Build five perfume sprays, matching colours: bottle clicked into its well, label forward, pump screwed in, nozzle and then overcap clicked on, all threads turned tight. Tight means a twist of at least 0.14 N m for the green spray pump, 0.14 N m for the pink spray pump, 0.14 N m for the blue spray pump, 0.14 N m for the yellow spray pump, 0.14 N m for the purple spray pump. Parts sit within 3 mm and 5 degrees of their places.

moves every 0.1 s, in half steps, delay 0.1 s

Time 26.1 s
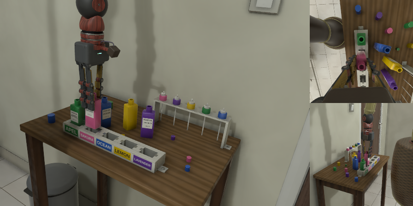C522 R460574427501600500552500585029e429408403

hold
R500498500
R501498503
hold
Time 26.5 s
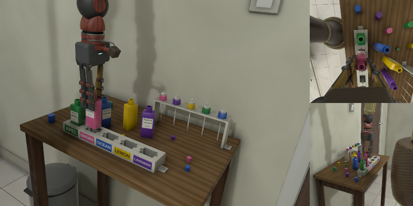C522 R461574427500600500552500585029e429408403

hold
hold
R499502497
R499506497500502500500
R499512497
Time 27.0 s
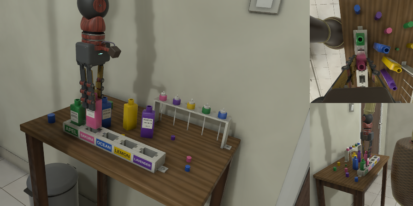C522 R461574427500600500552500585029e430408404

R499518497
R499530497
R499538497
R495544496
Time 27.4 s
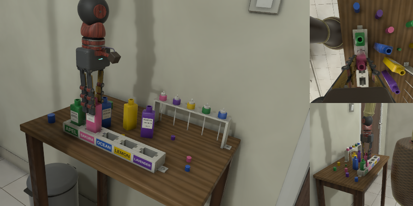C522 R461579427500600500553500585029e432412406

R492544493
R491532490
R492530493
R496518494
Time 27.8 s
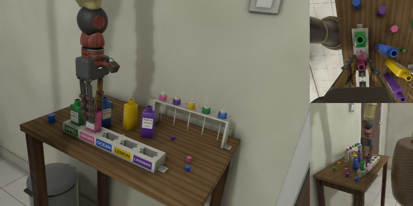C522 R461584427501600501553499585029e435416408

R499502497
R501494498
R501490498
R501488498
